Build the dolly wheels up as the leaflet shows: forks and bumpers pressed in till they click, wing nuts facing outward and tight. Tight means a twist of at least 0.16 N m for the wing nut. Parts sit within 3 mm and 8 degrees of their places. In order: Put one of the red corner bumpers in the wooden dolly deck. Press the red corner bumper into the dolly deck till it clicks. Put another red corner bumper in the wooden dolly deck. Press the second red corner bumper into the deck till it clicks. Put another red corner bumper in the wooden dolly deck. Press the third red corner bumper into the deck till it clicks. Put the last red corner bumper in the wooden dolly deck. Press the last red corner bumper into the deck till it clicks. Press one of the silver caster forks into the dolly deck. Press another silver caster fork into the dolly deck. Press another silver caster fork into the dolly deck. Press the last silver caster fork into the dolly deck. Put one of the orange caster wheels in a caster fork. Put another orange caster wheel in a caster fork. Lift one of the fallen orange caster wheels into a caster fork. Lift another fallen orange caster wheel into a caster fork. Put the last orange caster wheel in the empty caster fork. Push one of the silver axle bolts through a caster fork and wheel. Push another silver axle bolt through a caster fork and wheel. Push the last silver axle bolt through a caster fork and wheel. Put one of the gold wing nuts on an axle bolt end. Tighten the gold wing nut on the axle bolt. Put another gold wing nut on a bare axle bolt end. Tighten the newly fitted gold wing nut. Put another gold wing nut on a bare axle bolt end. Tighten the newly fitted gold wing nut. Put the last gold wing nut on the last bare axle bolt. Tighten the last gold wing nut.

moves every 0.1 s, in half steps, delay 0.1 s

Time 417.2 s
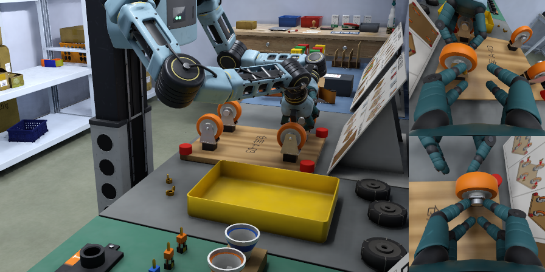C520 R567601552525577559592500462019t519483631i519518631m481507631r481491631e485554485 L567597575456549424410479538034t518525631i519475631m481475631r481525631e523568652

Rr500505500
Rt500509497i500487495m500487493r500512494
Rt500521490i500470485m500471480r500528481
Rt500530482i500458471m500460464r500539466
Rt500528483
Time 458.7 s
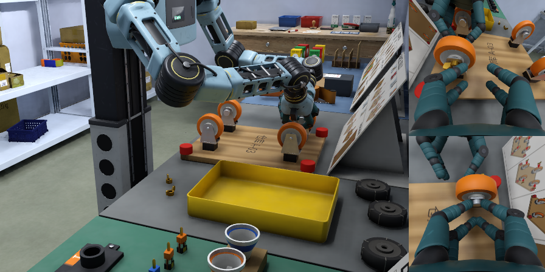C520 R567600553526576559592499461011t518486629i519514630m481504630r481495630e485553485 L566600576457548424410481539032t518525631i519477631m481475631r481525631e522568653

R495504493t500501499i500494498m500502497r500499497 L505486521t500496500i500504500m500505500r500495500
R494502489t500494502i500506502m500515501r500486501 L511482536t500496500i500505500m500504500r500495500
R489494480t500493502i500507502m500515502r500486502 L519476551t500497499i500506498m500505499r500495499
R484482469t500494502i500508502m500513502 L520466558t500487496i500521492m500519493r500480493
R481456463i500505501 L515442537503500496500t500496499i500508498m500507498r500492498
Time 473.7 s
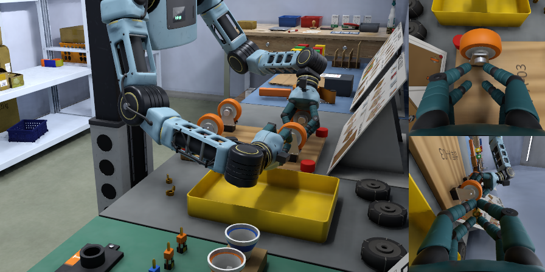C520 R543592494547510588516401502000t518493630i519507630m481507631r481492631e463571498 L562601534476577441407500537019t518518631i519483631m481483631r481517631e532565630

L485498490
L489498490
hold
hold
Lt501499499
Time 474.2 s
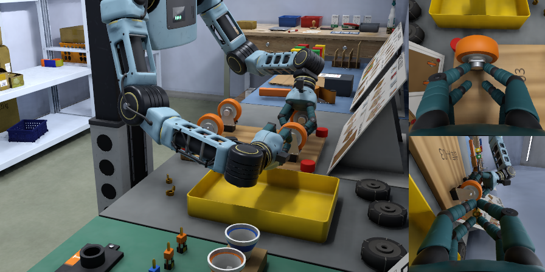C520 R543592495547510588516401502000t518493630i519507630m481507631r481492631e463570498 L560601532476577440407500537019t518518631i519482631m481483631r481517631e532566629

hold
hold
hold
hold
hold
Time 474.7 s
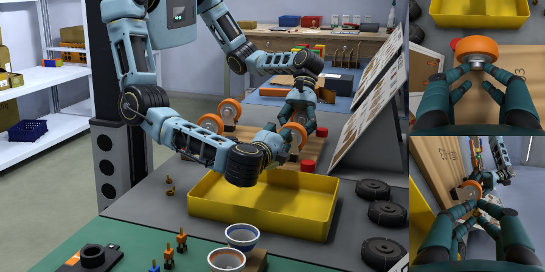C520 R543592495547510588516401502000t518493630i519507630m481507631r481492631e463571498 L560601532476577440407500537019t519518631i519482631m481483631r481517631e531566629

Lt500499500
R501500508 Lt500496500m500505500r500495500
R508504526 L496498497
R514508543 L497498495t500501500m500505500r500495500
R520512556 Lm500506500r500495500
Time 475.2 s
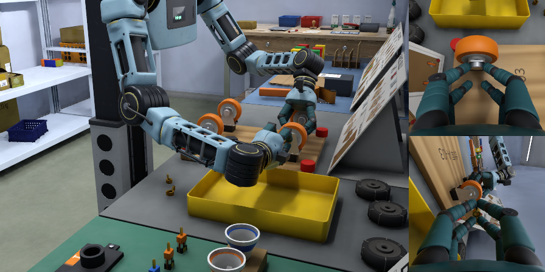C520 R543592496547510588516401502000t518493630i519507630m481507631r481492631e463571498 L560601532476577440407500537019t519517631i519482631m481486631r481515631e531566629

R520514556 Lt500501500m500505500r500495500
R518516553500498498500 Lm500505500r500495500
R516518545 Lm500506500r500495500
R512522540 Lr500495500
R511520534 L496500497t500489496i500517494m500515492r500485493
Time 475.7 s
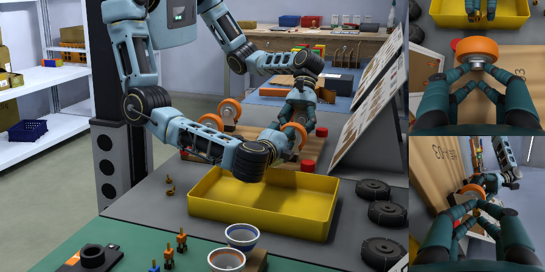C520 R547595506546509588516401502000t518493630i519507630m481507631r481492631e464572504 L560601532476577440407500537019t519518631i519482631m481492631r481508631e532566629

R510518530 Lt500477489i500533482m500530479r500470479
R508512527 Lt500468482i500544468m500540463r500460464
R505508523 Lt500470483m500539465
R505504519 Lr500462466
R504500515
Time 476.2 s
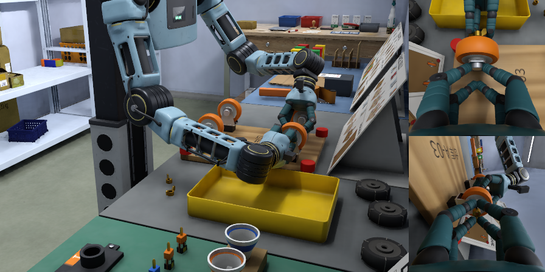C520 R550598512546509589516401502000t518493630i519507630m481507631r481492631e465573507 L560601532476577440407500537014t518515630i519485631m481496630r481505630e531566629

R504498513
R501498508
R499498504505502519500
R500496502522506558500t500505498i500492497m500489495r500510495
R500494500538508597500t500508496i500487494m500484492r500516492
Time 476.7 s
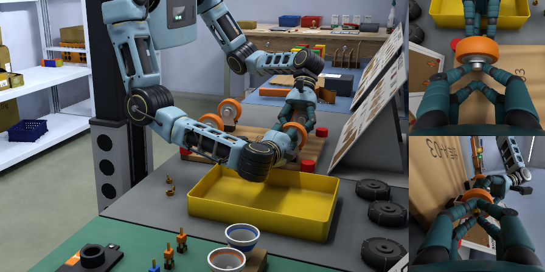C520 R551598514546510588517402502000t518493630i519507630m481507631r481492631e465573508 L560601532476577440407500537014t518515630i519485631m481496630r481505630e531566629

R502494498553510621500t500509496i500486493m500483491r500517491
R505494497561508631500r500517492
R505496497565508633500
R505498497565506635500r500516492
R505500497560506636500
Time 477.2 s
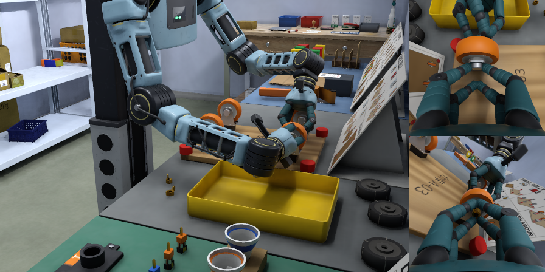C520 R552598514541513590577443473000t519494630i519505630m481507631r481492631e467572506 L560601532476577440407500537014t518515630i519485631m481496630r481505630e531566629

R505500497556504638500
R505500497552504641500
R502500498542504624500
R500500498528502583500
R496500497
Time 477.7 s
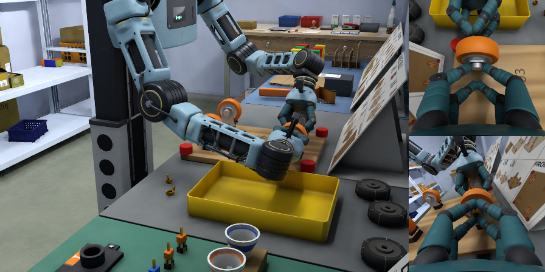C520 R553598514532512594587537466000t519494630i519505630m481507631r481493631e474569502 L560601532476577440407500537014t518515630i519485631m481496630r481505630e531566629

R493498491506502517500
R492498489 L496498499
hold
hold
hold
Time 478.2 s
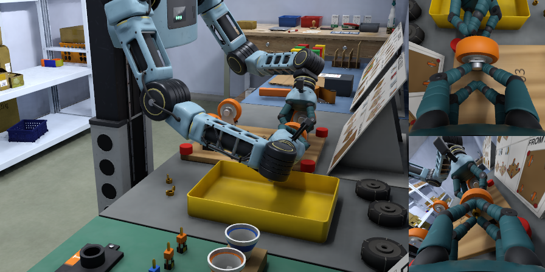C520 R553598513530512594577555468000t519494630i519505630m481507631r481493631e475568502 L560601532476576440407500537014t518515630i519485631m481496630r481505630e531566629

hold
hold
L496498497
hold
hold
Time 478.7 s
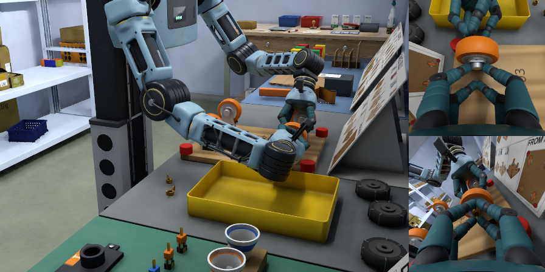C520 R553598513531512594577555468000t519494630i519505630m481507631r481493631e475568502 L560601532476577440407500537014t518515630i519485631m481496630r481505630e531566629

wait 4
R495500495
R494500497t500504497i500492495m500488493r500511494
Rt500493500i500505499m500502498r500498498 Lt500472484i500543468
Rt500483501i500517501m500514500r500485500
Rt500482502i500519502m500517500r500482501
R496498497i500516502m500517500r500483501 L494498497
R493496491496498497500m500509500r500491500
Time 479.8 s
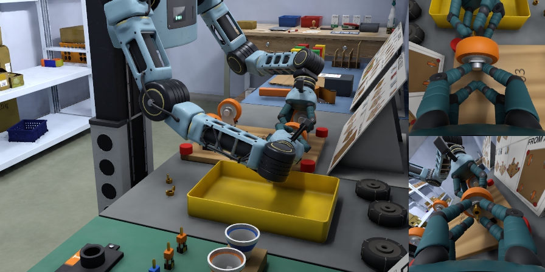C520 R552598513531512594577555468024t519478631i519519631m481519631r481480631e475568501 L560601532476577440407500537014t518515630i519485631m481496630r481505630e531566629

R487494482493496495500
R476494482483492491500
R469494489472488486500
R466496499464486482500e460508482
R463496503459482480500e454508481
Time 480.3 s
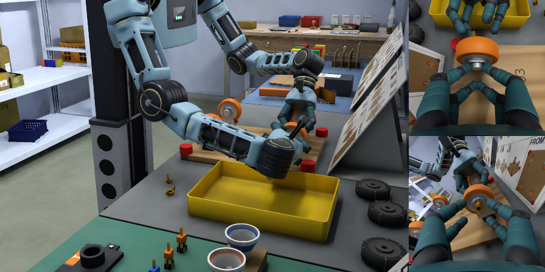C520 R549597510527520594581548466033t519475631i519524631m481525631r481475631e471569500 L560601532476577440407500537014t518515630i519485631m481496630r481505630e531566629

R463496505459482480500e454506481
R463494507459482480500
R466496509462482482500
R470496512466484485500
R483496518477488489500
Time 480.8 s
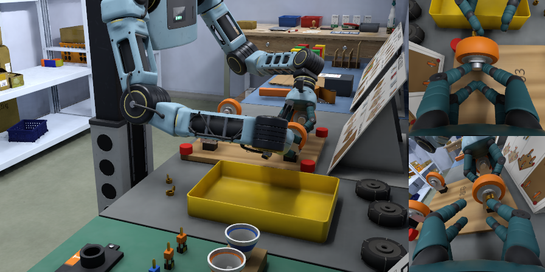C520 R543597511522541589589529465033t519475631i519525631m481525631r481474631e463570498 L560601532476577440407500537014t518515630i519485631m481496630r481505630e531566629

R497496520487494494500
R520494513
R536494499
R544500490
R538510488
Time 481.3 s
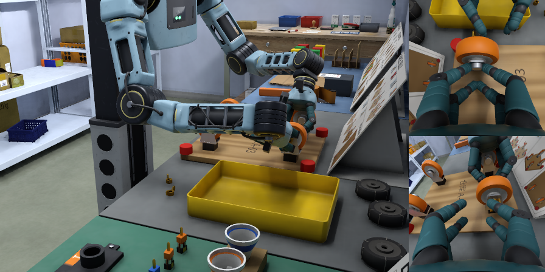C520 R545597513519549585592521467032t519475631i519523631m481525631r481474631e465570497 L560601532476577440407500537014t518515630i519485631m481496630r481505630e531566629

R524524491i500503501 Li499543467
R509534497i500506501
R489540504i500507501
R474542510i500508501
R461534514i500507501
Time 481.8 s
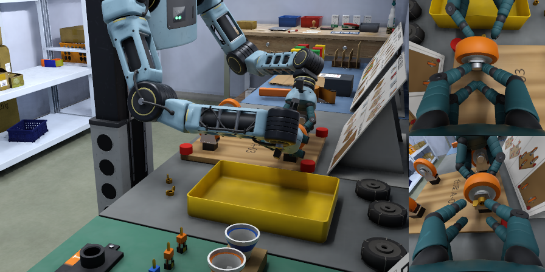C520 R549601512519549585592521467031t519475631i519522630m481525631r481474631e468569497 L560601532476577440407500537014t518515630i519485631m481496630r481505630e531566629

R455520516i500504501
R457502516
R464484513i500497500
R479468507i500494500
R494458501i500492499
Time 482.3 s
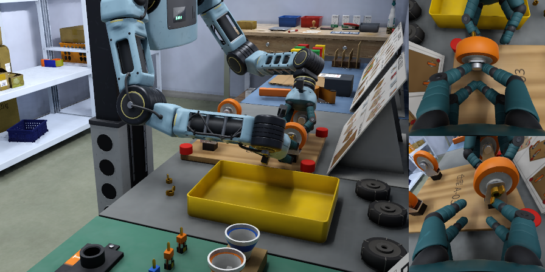C520 R542604515520549585592521466042t519475631i519534632m481525631r481474631e460572499 L560601532476577440407500537014t518515630i519485631m481496630r481505630e531566629

R513456496i500490499
R526454492i500490499
R527464494i500494499
hold
hold
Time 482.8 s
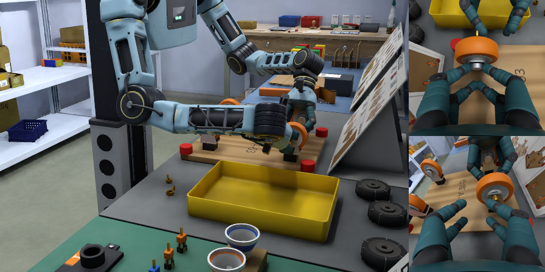C520 R544598514519549585592522466029t519475631i519520630m481525631r481474631e462571498 L560601532476577440407500537014t518515630i519485631m481496630r481505630e531566629

Ri500504501
Ri500506501
Ri500507501
Ri500508502 Lt500472485i499543466
Ri500509502
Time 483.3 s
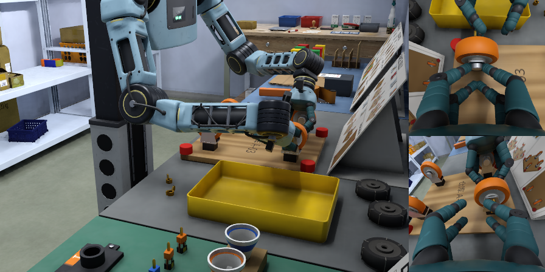C520 R545597514519549585592521467028t519475631i519519630m481525631r481474631e464570497 L560601532476577440407500537014t518515630i519485631m481496630r481505630e531566629

Ri500509502
Ri500509502 Lt500474487i499541470m500536469r500464470
Ri500509501 Lt500480491i499535478m500530478r500470478
Ri500508501 Lt500486494i498528485m500523485r500477485
Lt500491497i498521490m500517490r500484490
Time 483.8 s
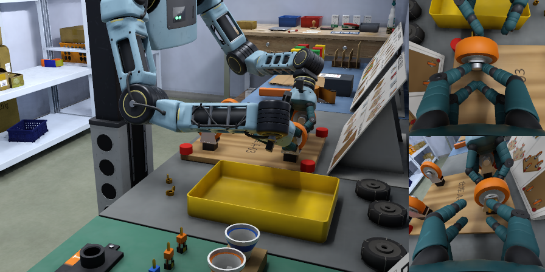C520 R545597514520549585592521467033t519475631i519524631m481525631r481474631e464570497 L560601532476577440407500537014t518515630i519485631m481496630r481505630e531566629

Ri500506501 Lt500493498i498517492m500513493r500487493
Lt500495499i498515494m500510495r500489495
Lt500495499i498512495m500508496r500491496
Lt500496499i498510496m500507496r500493496
Ri500504500 Li499509497m500506497r500493497
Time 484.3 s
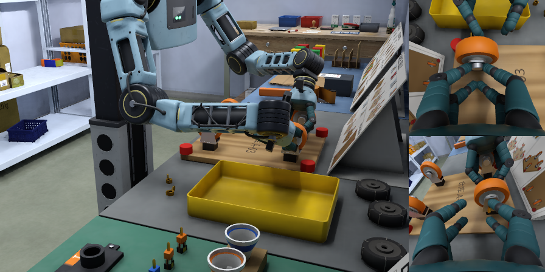C520 R545597514520549585592521467035t519475631i519527631m481525631r481474631e464570497 L560601532476577440407500537016t518517631i519484631m481495631r481506631e531566629

Lt500496499i499508497r500494497
Ri500503500 Li499508498m500505498r500495498
Lt500497500i499507498
R500498500 Li499507498
R513500496i500502501 Li499507498m500505498r500496498
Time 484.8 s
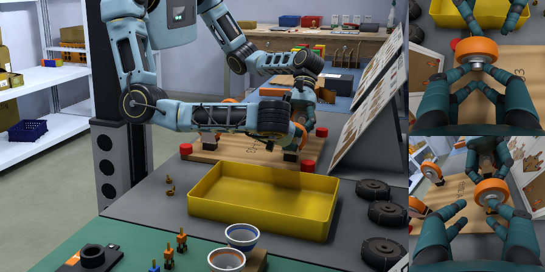C520 R545597514520549585592521467035t519475631i519527631m481525631r481474631e464570497 L560601532476577440407500537017t518517631i519484631m481494631r481507631e531566629

R523502493 Li499507498
R528512490 Li499507498m500504498
R524524491 Li499507498
R509536497 Li499507498
R495540503 Li499507498
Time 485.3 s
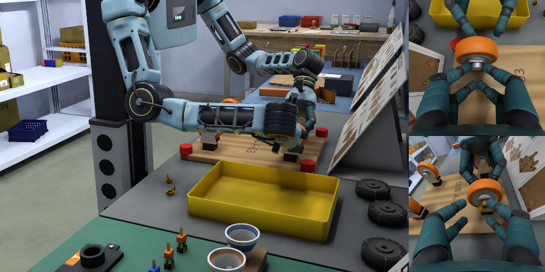C520 R549599513519549585592521467032t519475631i519524631m481525631r481474631e468569497 L560601532476577440407500537017t518517631i519484631m481494631r481507630e531566629

R489534504 Li499507498
Ri500504500 Li499506498
Li499506498
Li499506498
Ri500499500 Li499506498
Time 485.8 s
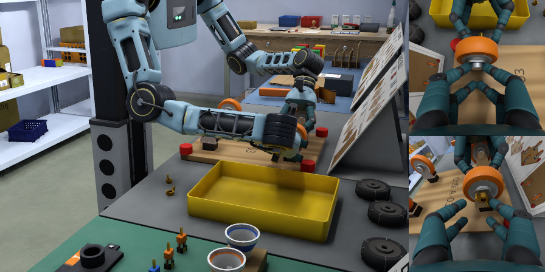C520 R548604513520549585592521467038t519475631i519529632m481525631r481474631e468569497 L560601532476577440407500537017t518517631i519484631m481494630r481507630e531566629

Ri500497500 Li499506498
Ri500496499 Li499506498
Ri500496499 Li499506498
Ri500495499 Li499506498
Li498506498
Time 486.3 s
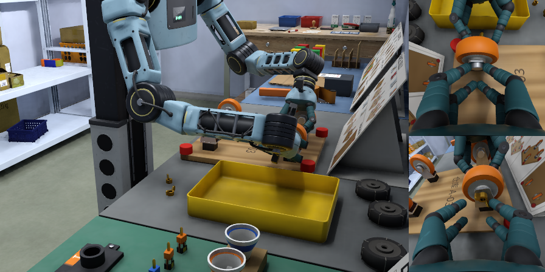C520 R548604513520549585592521467037t519475631i519528631m481525631r481474631e468569497 L560601532476577440407500537017t518517631i519484631m481494630r481507630e531566629

R494500501i500495499 Li498506498
R485506506i500494499 Li498506498
R472512510 Li498506498
R463508515i500493499 Li498506498
R459500514 Li498506498
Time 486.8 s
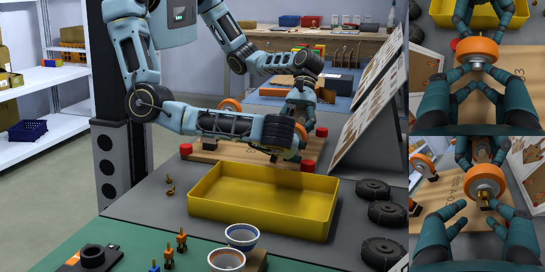C520 R547605514520549585592521467036t519475631i519528631m481525631r481474631e466570498 L560601532476576440407500537017t518517631i519484631m481494630r481507630e531566629

R466486513i500493499 Li498506498
R474474508i500492499 Li498506498
R491462503 Li498506498
R504456499i500492499 Li498506498
R519456493i500492499 Li498506498
